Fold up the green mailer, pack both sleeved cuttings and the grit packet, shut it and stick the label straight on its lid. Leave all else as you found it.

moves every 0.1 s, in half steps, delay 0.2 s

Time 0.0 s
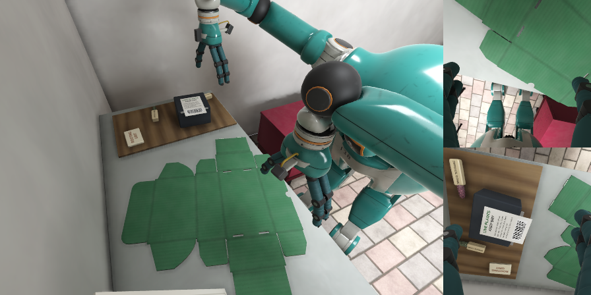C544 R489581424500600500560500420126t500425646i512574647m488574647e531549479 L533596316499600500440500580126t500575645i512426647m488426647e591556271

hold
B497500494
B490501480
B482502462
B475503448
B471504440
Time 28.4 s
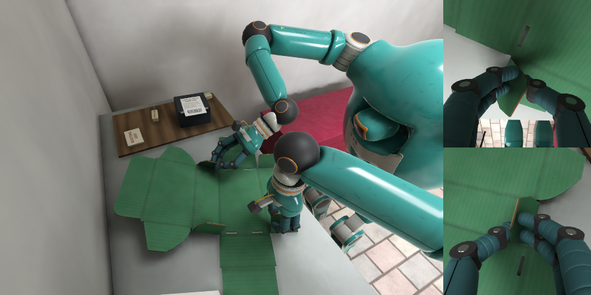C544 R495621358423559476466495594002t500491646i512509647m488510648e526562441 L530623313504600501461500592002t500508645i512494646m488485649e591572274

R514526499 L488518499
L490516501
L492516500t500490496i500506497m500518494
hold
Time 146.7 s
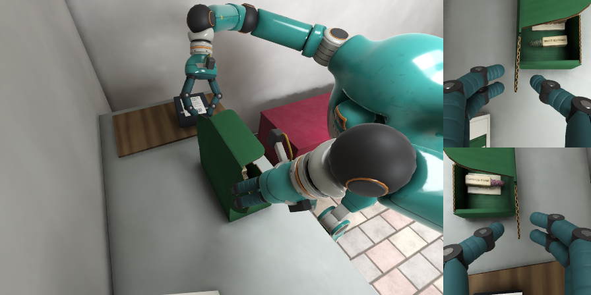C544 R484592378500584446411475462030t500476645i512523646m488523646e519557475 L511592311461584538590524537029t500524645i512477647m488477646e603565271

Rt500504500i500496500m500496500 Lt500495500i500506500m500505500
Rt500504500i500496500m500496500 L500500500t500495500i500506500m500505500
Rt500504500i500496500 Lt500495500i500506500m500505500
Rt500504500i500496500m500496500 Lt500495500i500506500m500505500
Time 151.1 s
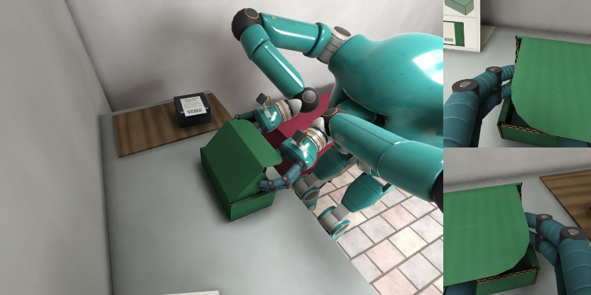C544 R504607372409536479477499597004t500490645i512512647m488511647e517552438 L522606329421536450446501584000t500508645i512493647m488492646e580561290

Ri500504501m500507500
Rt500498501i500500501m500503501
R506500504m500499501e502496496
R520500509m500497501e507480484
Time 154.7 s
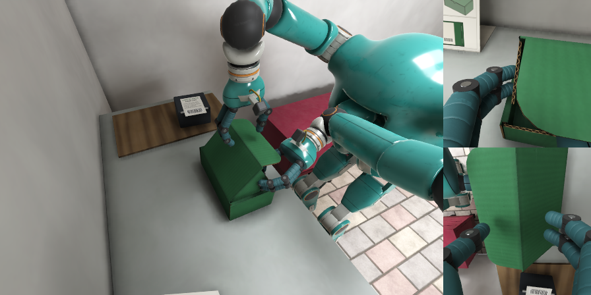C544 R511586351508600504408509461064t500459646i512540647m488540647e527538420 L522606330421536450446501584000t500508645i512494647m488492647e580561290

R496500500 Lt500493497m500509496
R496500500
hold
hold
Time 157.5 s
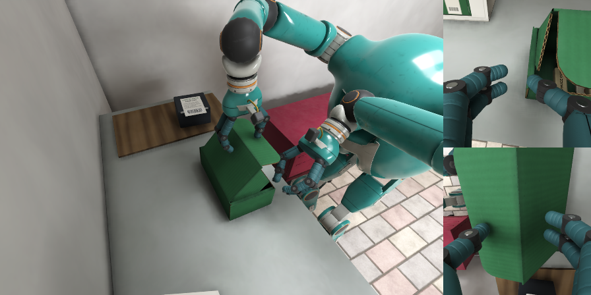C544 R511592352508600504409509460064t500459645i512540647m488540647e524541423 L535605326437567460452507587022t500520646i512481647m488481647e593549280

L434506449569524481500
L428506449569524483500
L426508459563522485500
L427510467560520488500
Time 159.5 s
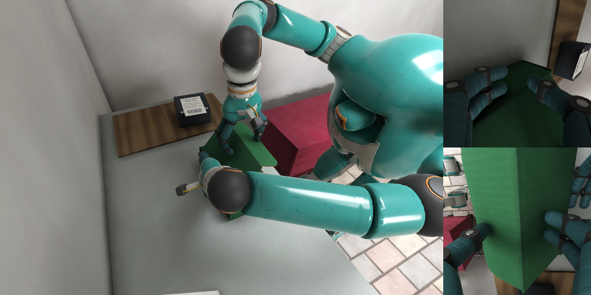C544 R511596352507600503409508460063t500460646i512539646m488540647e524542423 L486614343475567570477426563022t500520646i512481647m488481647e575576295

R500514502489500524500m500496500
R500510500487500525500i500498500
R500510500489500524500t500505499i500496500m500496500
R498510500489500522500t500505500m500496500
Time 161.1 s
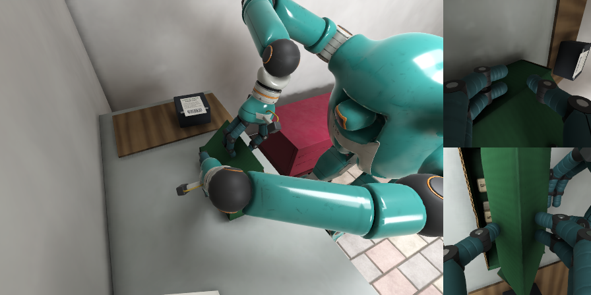C544 R510602352467594486414465462039t500472645i512528646m488528646e524535434 L486614343475567570477426563022t500520646i512481647m488481647e575576295

R510522504500500502500t500501500i500499500m500498500
R508520504502500494500t500500499m500499500e500502498
R504514502t500501499i500499500
Ri500499500m500499500
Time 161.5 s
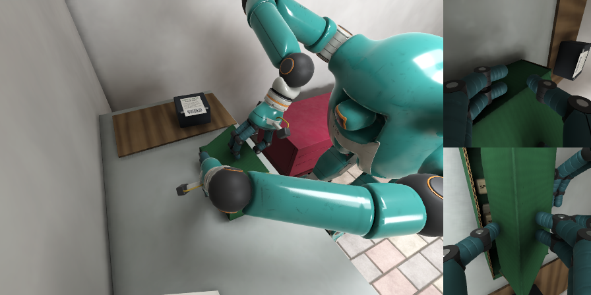C544 R513606353457589482419453465040t500471646i512528646m488529646e524535435 L486614343475567570477426563022t500520646i512481647m488481647e575576295

R498504498502500498500t500501500m500499500
Rt500505499i500497499m500496499
Rt500506499i500496499
R500504500502500496500t500505499i500497500m500497500
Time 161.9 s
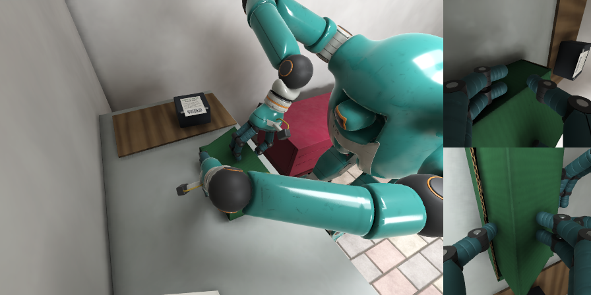C544 R514607353459590482418456464044t500468645i512529646m488530646e524535435 L486614343475567570477426563022t500520646i512481647m488481647e575576295

R502504502509500480500t500501500i500499500m500499500
R502504502517500463500t500498500i500501500m500501500
R504506502518500461500t500497500i500502500m500502500
R504510502515500465500t500498500i500501500m500501500 L498500500
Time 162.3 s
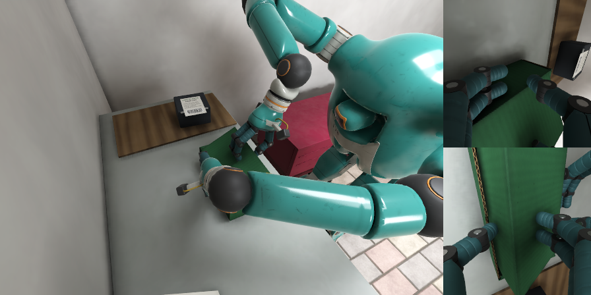C544 R514607353465592485415461463043t500469645i512529646m488530646e523535434 L486614343475567570477426563022t500520646i512481647m488481647e575576295

R504512502515500467500t500498500i500501500m500501500 L496500496
R502512502513500467500t500495500i500504500m500504500 L492500490500502500500
R502512502511500474500t500493500i500509500m500508500 L493496474
R502512502509500480500i500510500m500509500 L498492456
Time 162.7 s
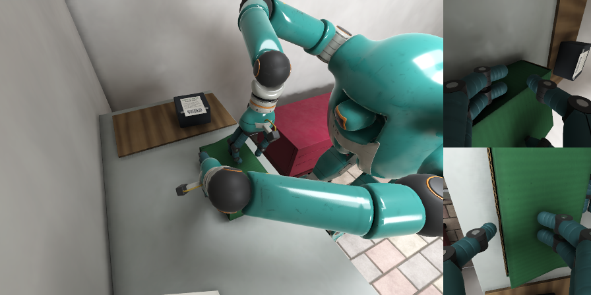C544 R516608354489599496409488461048t500467645i512532646m488532646e522541431 L486614343475567570477426563022t500520646i512481647m488481647e575576295

R502510500507500486500i500509500m500509500 L511486428
R500510500504500492500m500508501 L524482407
R498510498i500505501 L540476394
R498510498i500503501 L554472390
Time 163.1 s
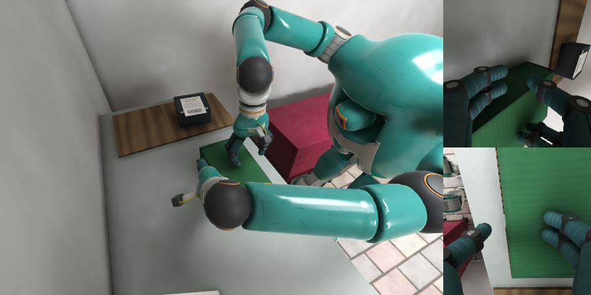C544 R517610354504600501408504460060t500461645i512539646m488537646e521545428 L485613336476567570478426563022t500520646i512481647m488481647e575575295

R498508500 L568466395e559476436
Ri500501501m500502501 L570464409
Ri500500501 L546474446
Ri500499500m500501501 L515492483
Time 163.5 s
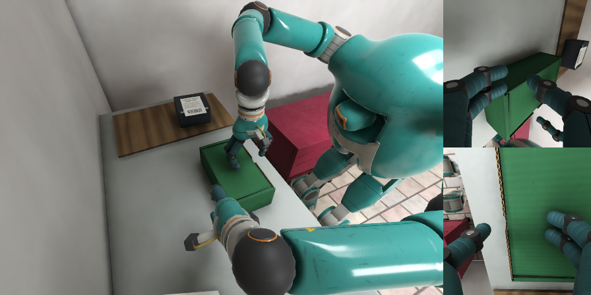C544 R517611354506600502408506460064t500460645i512542647m488541646e521546427 L497606311475567570478425563022t500520646i512481647m488481647e584572284

hold
R498504500i500498500m500500501
Ri500498500m500500501
Ri500498500m500499500
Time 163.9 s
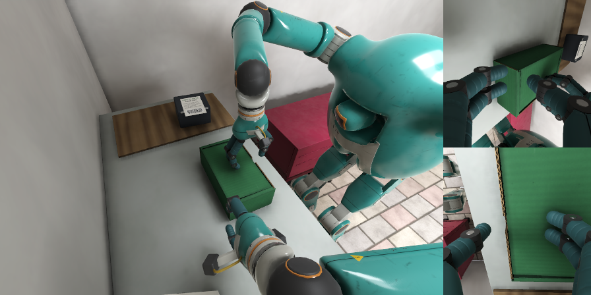C544 R517611354506600502408506460064t500460645i512542647m488541647e521546427 L503603303476567570478426563022t500520646i512481647m488481647e590570279

R500506500
R500510502
R500512502 Lt500504500i500496500m500496500
Ri500499500
Rm500499500
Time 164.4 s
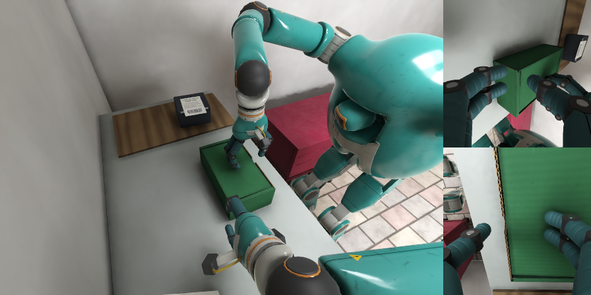C544 R516612354505600502408505460063t500460645i512540647m488540647e521546427 L503603304476567570478426563022t500520646i512481647m488481647e590570279

hold
R498484510502504496500t500508500i500492500m500492500
R495436522500512496500t500512500i500488500m500488500e507462524
R488410545496526498500t500512500i500488500m500488500e506448556 L495488518506488488500
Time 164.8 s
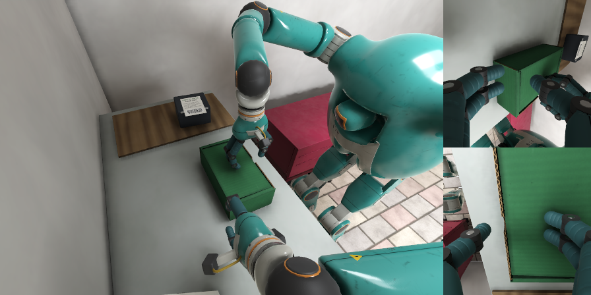C544 R516612354505600502408505460062t500460645i512539647m488540646e521546428 L503603303476567570478426563030t500524646i512477647m488477647e590570279

R483428575494540498500t500512500i500488500m500488500e500460590 L488470553517470469500
R478458595492550498500t500511500i500488500m500488500e498474612 L481464579524458453500
R474466599490554500500t500503499i500497499m500498499 L477462585528452447500
R476468597490554500500t500513496i500490497m500490498 L477466583528452447500
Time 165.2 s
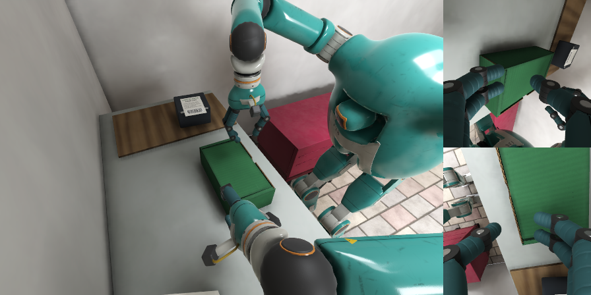C544 R514597366506600497402505482034t500474645i512525647m488526646e521538439 L501599311475565572458426552030t500524646i512477647m488477647e589568280

R478470595492554500500t500501500i500499500m500499500 L479476581528454445500
R476470597492554500500t500511497i500491498m500491498 L479482581528454445500
R474470601492552500500t500498502i500500501m500500501e534496603 L479490581528456443500
R474474605492552500500t500505499i500496499m500496499e542502604 L479496581528458443500
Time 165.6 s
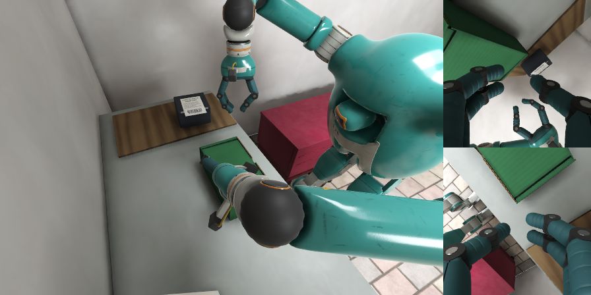C544 R508590387502599488403505522019t500483644i512518645m488519646e524535465 L496593329475559576419444517030t500524646i512477647m488477647e586565283

R472482611492550500500t500512495i500490497m500490497e546514604 L479504583528458443500
R471492615492548500500t500496501i500502501m500501501e548524600 L481512581528458441500
R471496617492546500500e554528594 L481518581528458441500
R471500617492544500500 L479522583528460441500
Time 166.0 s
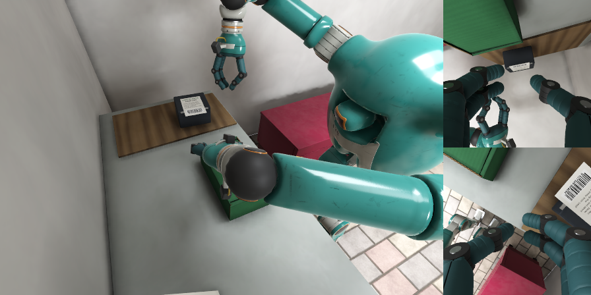C544 R502585410495598481418507557004t500491642i512512644m488513644e533536487 L492592347474554580403483480030t500524646i512477647m488477647e581563288

R471502617494544500500 L479528581528462439500
R471500617494542500500t500499501 L479526581528464439500
R471500617494542500500 L479532581526464437500
R478500591494534500500 L479530579526464437500e470504551
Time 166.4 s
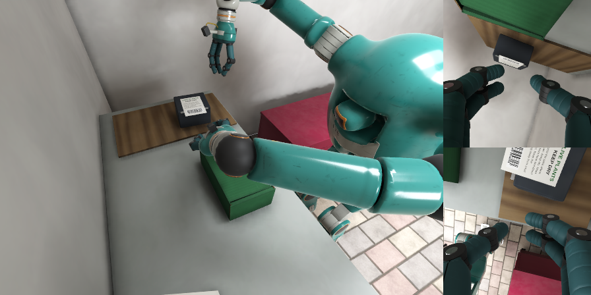C544 R496585436488597478441511580020t500481645i512518646m488518646e545543506 L488597364474549583416532455030t500524646i512477647m488477647e575564295

R490502544498516500500 L479528579526464439500
L479528577526466439500
R500500498502500500500 L477532575526466437500
L475530575525466435500
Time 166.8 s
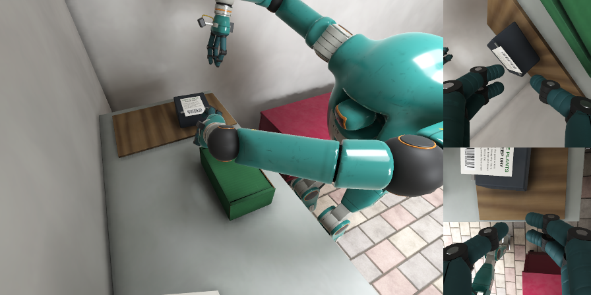C544 R492585451484596477458514589020t500481646i512518646m488518646e554548515 L484602380474546585449568448030t500524646i512477647m488477647e569566306

L477532577525468435500
L484526559520476451500
L493512528511488476500
R500500498
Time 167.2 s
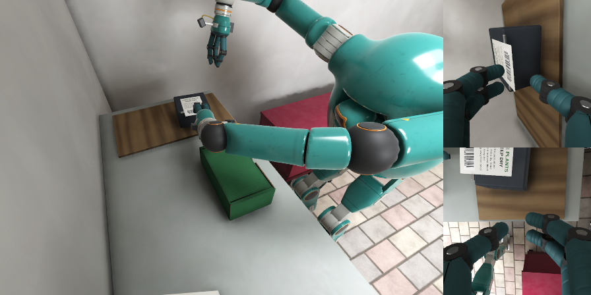C544 R492585451484596478458514590020t500481646i512518646m488518646e554548515 L478610398474541587505591459030t500524646i512477647m488477647e563571321

hold
hold
hold
hold
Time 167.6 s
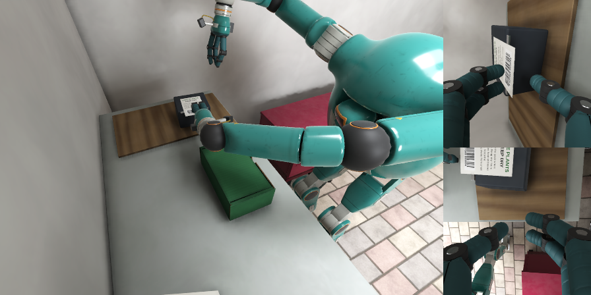C544 R492585451484596478458514589020t500481646i512518646m488518646e553548515 L478611400474540588512592462030t500524646i512477647m488477647e562573324

R502500500
hold
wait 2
L487504519
L475508537
